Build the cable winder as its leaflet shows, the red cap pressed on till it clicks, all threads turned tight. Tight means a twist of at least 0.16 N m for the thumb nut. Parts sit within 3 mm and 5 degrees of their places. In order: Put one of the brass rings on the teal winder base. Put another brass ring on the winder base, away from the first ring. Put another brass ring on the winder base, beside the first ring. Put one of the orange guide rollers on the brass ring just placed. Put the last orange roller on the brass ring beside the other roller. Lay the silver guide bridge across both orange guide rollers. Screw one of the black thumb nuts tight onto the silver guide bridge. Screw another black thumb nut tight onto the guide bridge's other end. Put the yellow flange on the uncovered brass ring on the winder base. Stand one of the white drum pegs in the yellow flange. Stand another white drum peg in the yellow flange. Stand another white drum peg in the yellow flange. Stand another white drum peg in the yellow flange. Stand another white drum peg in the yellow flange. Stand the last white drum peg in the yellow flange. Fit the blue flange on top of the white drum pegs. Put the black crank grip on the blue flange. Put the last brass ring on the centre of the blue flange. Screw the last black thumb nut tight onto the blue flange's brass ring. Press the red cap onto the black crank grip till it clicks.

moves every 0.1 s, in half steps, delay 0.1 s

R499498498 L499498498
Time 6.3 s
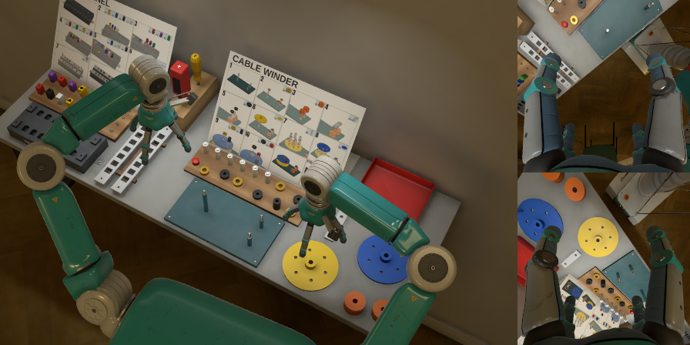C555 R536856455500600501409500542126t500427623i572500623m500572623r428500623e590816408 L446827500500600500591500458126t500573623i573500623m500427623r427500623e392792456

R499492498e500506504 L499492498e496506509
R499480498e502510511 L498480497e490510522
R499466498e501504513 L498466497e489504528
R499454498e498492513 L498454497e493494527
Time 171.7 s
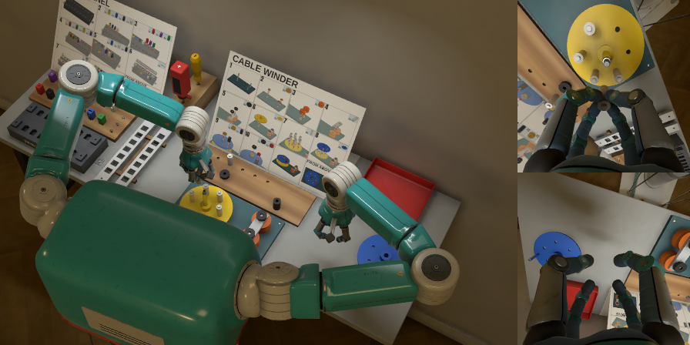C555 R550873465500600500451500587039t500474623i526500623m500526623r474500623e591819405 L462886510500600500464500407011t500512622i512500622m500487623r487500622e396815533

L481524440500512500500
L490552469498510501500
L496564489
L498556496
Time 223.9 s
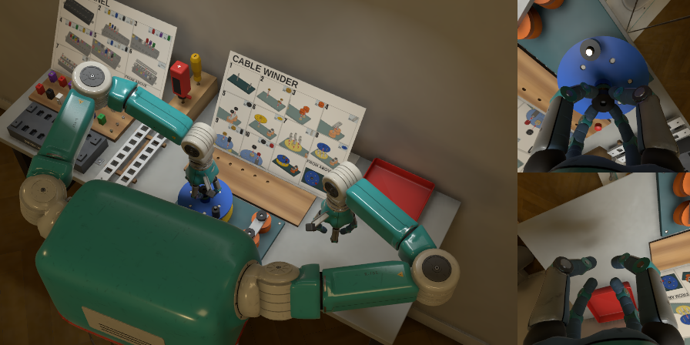C555 R550873465500600500510500600030t500478623i522500623m500522623r478500623e591819404 L468889505500600500434500425024t500518622i518500622m500481622r482500623e404815531

L497498499500618500500
L497498499500618500500t500496498i494500497m500506497r507500497
L497496499499620498500t500501500i500500501m500501500r501500500
L497496499499594498500t500502500i502500500m500499500r499500500
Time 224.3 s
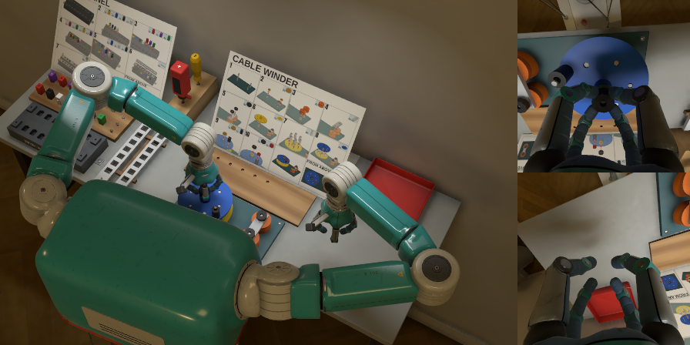C555 R550873465500600500510500600030t500478623i522500623m500522623r478500623e591819404 L468889505500600500400500505025t500518622i519500622m500480622r481500623e404816532

L497498499500544500500t500503500i503500500m500498500r498500500
L499498498t500504500i504500499m500497499r496500499
Lt500504500m500497500r496500500
L499496498500500500500r497500500
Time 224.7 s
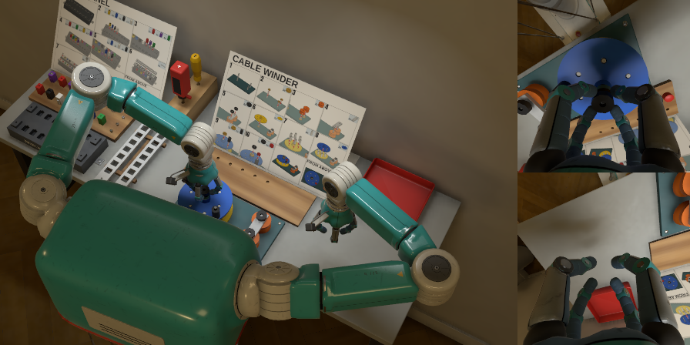C555 R550873465500600500510500600030t500478623i522500623m500522623r478500623e591819404 L468889505500600500403500524032t500522622i522500622m500477622r478500622e404816532

Lt500502501i503500501r497500501
Lt500502501
L500498500502474499500t500502501i502500501m500499501r498500500
L500498500500426500500e504492498
L499498498501392502500t500501500i501500500m500499501r499500500
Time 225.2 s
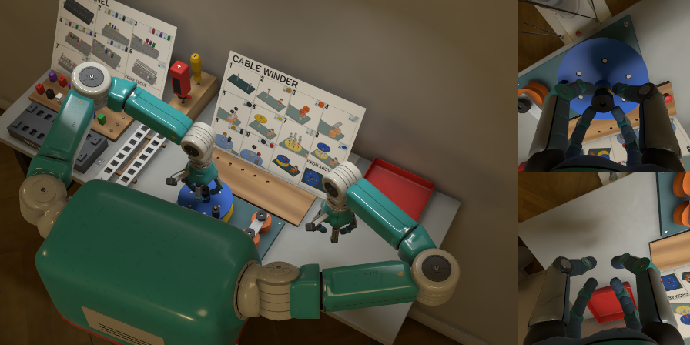C555 R550873465500600500510500600030t500478623i522500623m500522623r478500623e591819404 L468889505500600500400500509036t500525623i525500623m500475623r475500623e404815532

L501498497501382502500t500501500m500499500
L499498498500382500500i501500500
L499498498500380500500
L499498498501382502500
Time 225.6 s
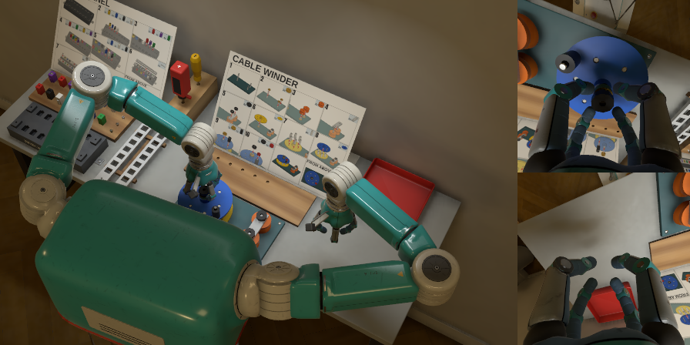C555 R550873465500600500510500600030t500478623i522500623m500522623r478500623e591819404 L468889505500600500430500429038t500526623i526500623m500474623r474500623e404815532

L499498498501382502500
L499496498500380500500e504494498
Re499508503 L499496498500380500500
L500496500501380502500
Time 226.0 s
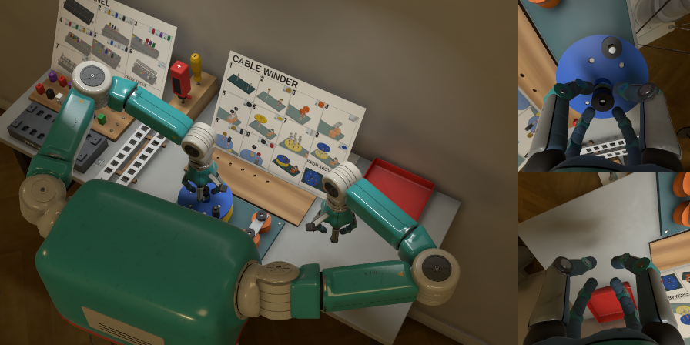C555 R550873465500600500510500600030t500478623i522500623m500522623r478500623e591819404 L468889505500600500511500401038t500526623i526500623m500474623r474500623e404814531

L500498500501380502500e502496499
L500496500502382499500
L499498498502382499500
L499498498501382502500
